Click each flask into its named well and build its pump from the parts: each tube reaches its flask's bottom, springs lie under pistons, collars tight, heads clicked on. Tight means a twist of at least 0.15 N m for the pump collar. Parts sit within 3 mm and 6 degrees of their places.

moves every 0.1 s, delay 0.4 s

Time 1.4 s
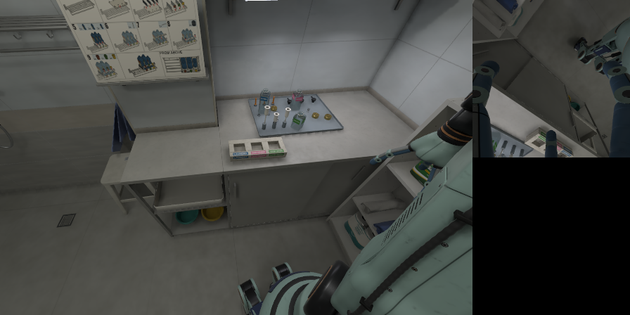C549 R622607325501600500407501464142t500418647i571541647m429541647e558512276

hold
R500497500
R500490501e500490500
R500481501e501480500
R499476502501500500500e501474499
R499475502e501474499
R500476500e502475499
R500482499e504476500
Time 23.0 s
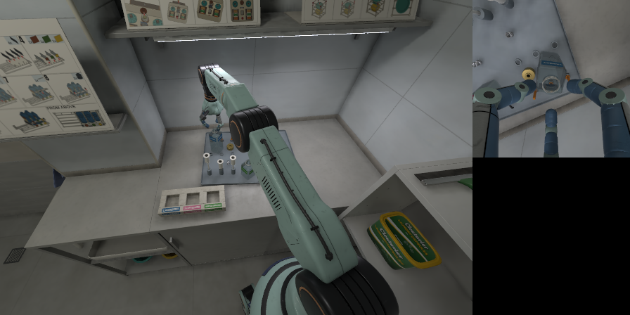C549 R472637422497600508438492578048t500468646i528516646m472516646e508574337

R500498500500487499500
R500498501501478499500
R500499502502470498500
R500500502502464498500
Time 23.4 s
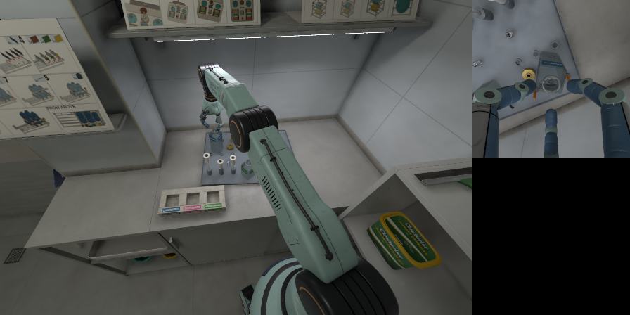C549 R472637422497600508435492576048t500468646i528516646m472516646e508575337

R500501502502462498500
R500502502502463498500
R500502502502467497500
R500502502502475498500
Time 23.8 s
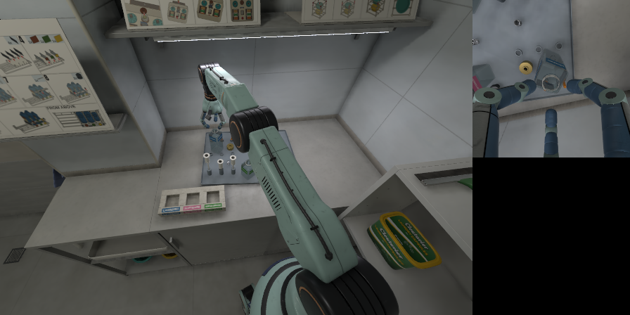C549 R472636422497600508413493548048t500468646i528516646m472516646e508575337

R499503500502483499500
R500502500501491499500
hold
hold
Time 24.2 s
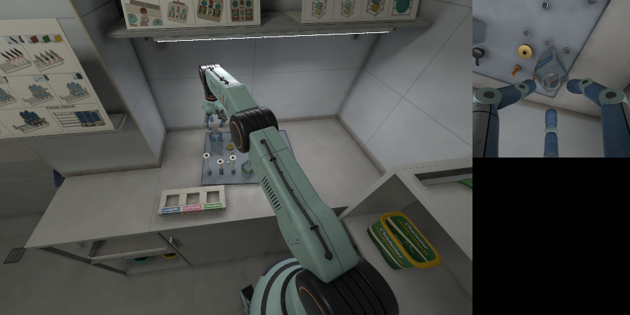C549 R472637423496600509400496497048t500468646i528516646m472516646e508575338

hold
R500509499
R499518499
R499520500
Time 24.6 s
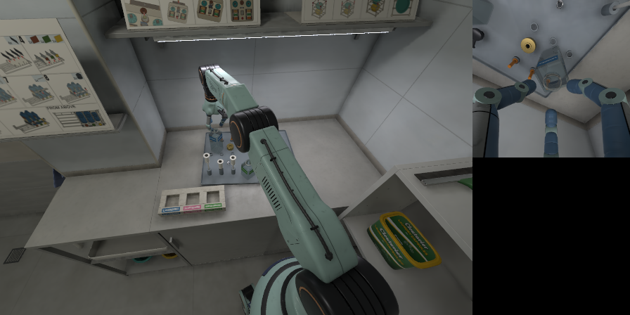C549 R472638423496599510401497486048t500468646i528516646m472516646e508574337

R500517500
R500509500
hold
R500500500
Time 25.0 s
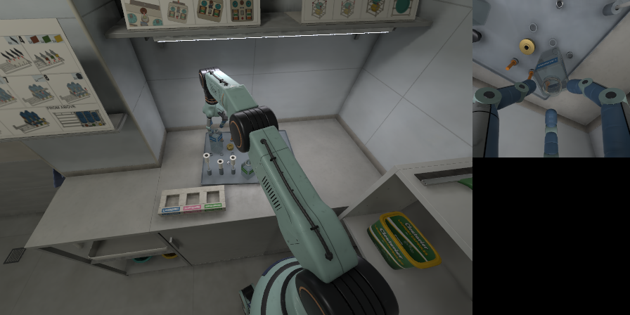C549 R471643423496599510401497486048t500468646i528516646m472516646e508575338

Rt500505500i496498500m504498500
hold
Rt500505500i496498500m504498500
Rt500505500i496497500m504498500
Rt500504500i496497500m504498500
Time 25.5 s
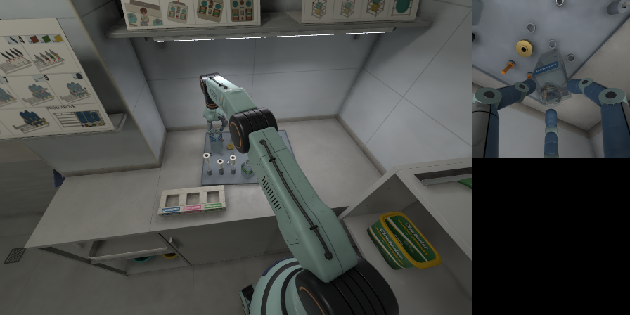C549 R471646423496599510401497486046t500470646i527516646m473516646e508575338

Rt500505500i496497500m504498500
Rt500505500i496498500m504497500
Rt500505500i496498500m504497500
Rt500499500i499500500m502499500
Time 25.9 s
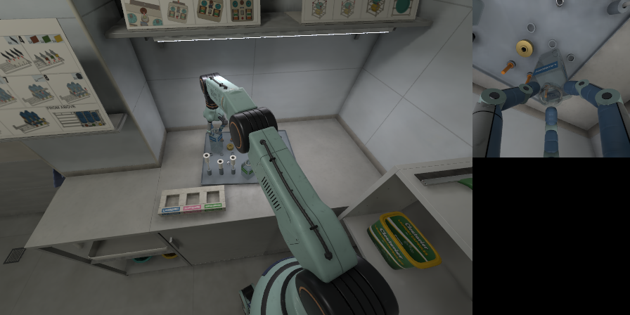C549 R471646423496599510401497486033t500476646i522512647m478513646e508575338

Rt500512494i485491492m515491492
Rt500524486i471483480m529483480
Rt500532479i462478468m537479468
Rt500531480i463479469m536479470
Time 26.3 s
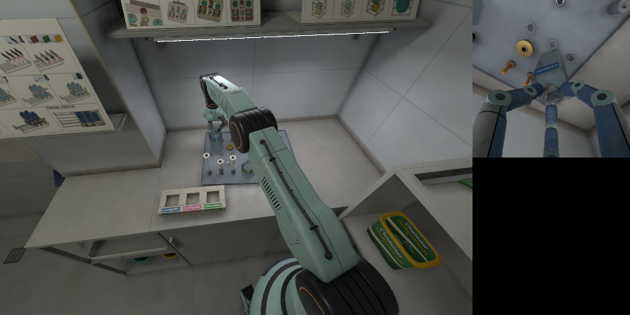C549 R471646423496599510401497486028t500479647i519511647m481511647e508575338

Rt500530481i464479470
hold
Ri464478470
hold
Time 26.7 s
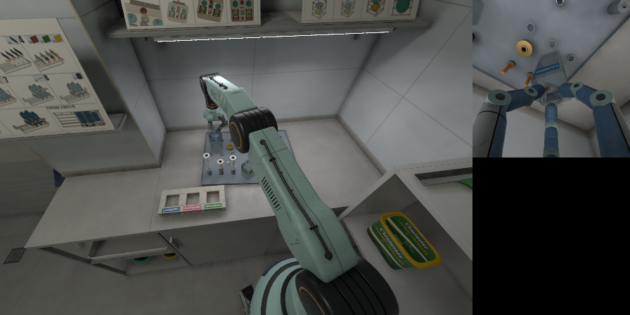C549 R471646423496599510401497486023t500482645i517510646m483510645e508575338

R500495500
R499487500
R495482499
R491483497
R482484491499503500500
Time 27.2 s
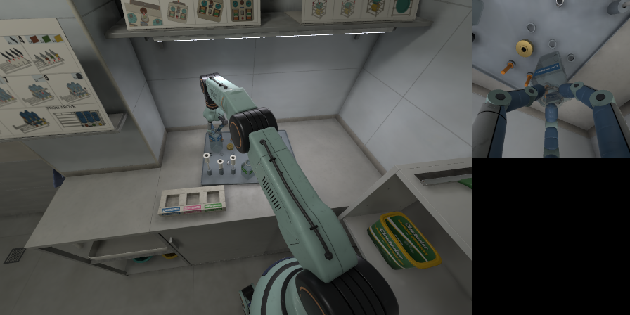C549 R471645423496599510401497486023t500482645i517510646m483510645e508575337

R471481483499507500500
R461479475499511500500
R455479468499515500500
R450480462499517500500
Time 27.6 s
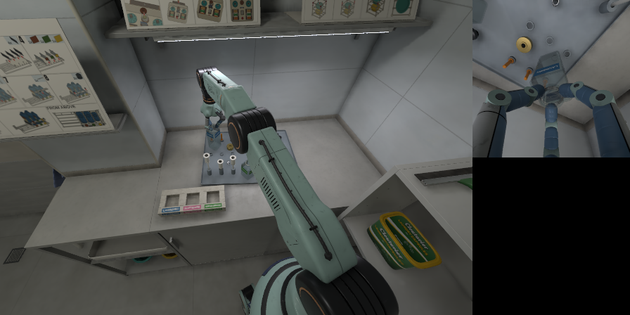C549 R467638421496599509401497488023t500482645i517510646m483510645e506575337

R449483459499518500500
R451486458499518500500
R452490456498519500500
R458494458499518501500
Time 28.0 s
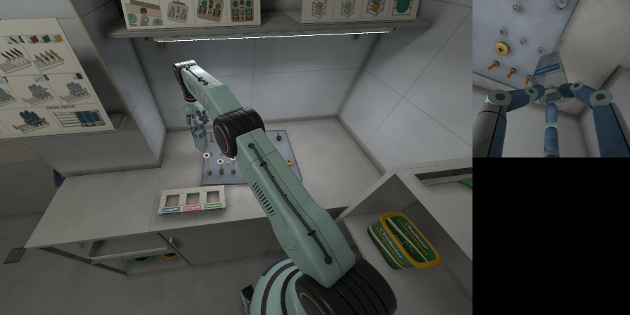C549 R447629408498600509400497509023t500482645i517510646m483510645e496571329

R465498463499517500500
R475498469499514500500
R485501476499510500500
R496500474499508500500
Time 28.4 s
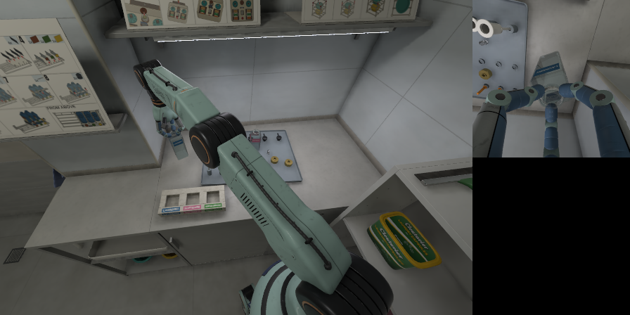C549 R425624388500600508408497539023t500482645i517510646m483510645e485568320

R505501464499509500500
R511501452500510500500
R514502441500511500500
R516505440499511500500
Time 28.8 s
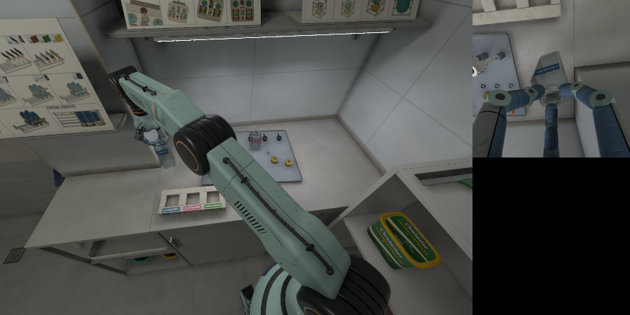C549 R419625377501600507415498552023t500482645i517510646m483510645e482562313

R516508445499508500500
R513511457499504499500
R508512473499502499500
R504510486
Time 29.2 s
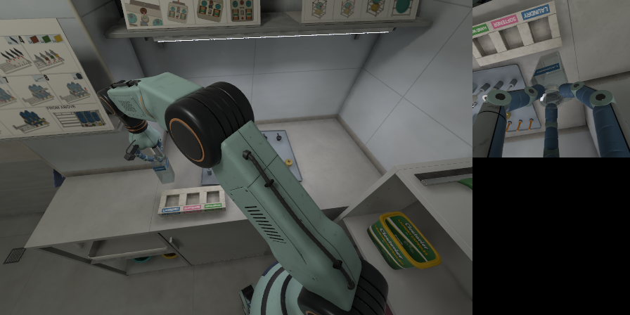C549 R425627351501600507425497566023t500482645i517510646m483510645e490538300

hold
Ri464477469m536480471
R500500500
hold
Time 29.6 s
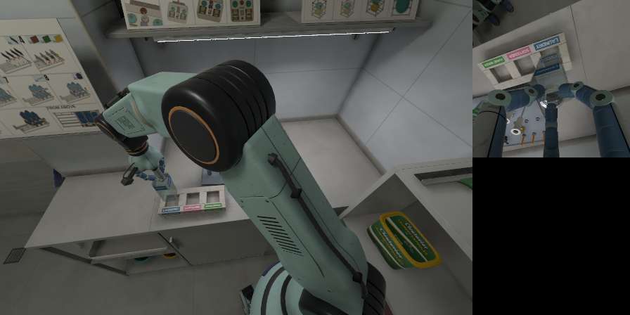C549 R428631340502600506427497568023t500482645i517510646m483510645e493532293

R500501500
R500504501
R500505501
R500505501
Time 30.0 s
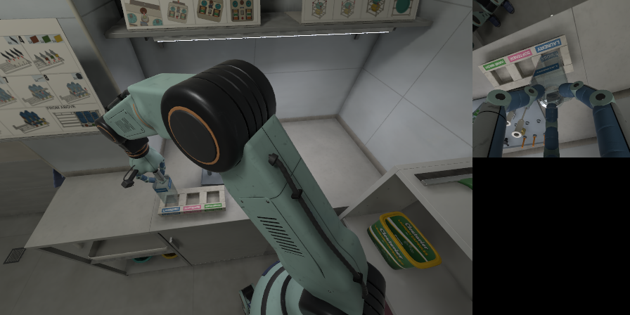C549 R428631340502600506427498568023t500482645i518510646m483511645e493532293

R500505500
R500506500499501500500
R499506500
R499505501
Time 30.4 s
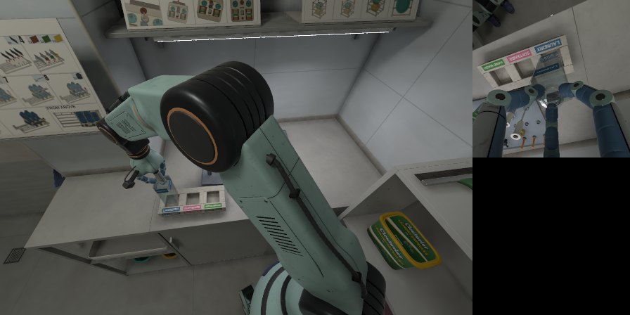C549 R428633340502600506427498568023t500482645i518510646m483511645e492533294

R500505501t500529482m535479472
R500505501
R500506500
R499506500
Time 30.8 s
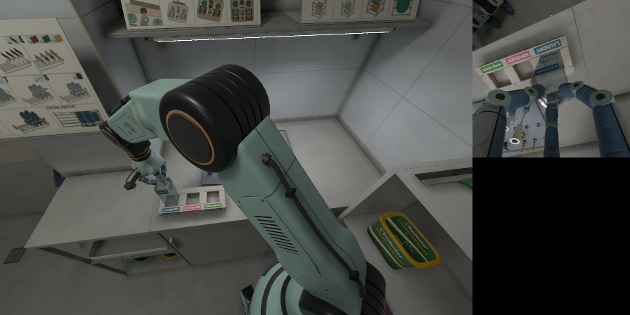C549 R428636340502600505428498569023t500482645i518510646m483511645e491534295

R500505500
R500505500
R500505500
R500505500
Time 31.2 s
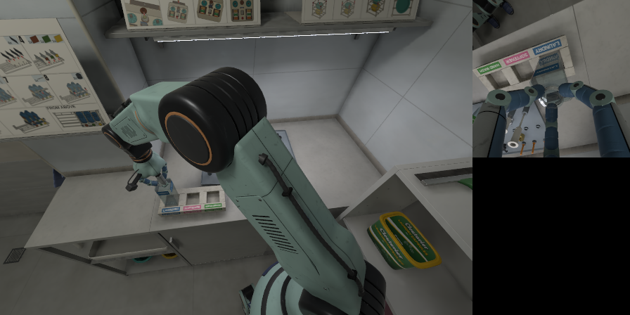C549 R428638341502600505428498569023t500482645i518510646m483510645e490535295

R500505500
R500506500
R500506500
R500505500
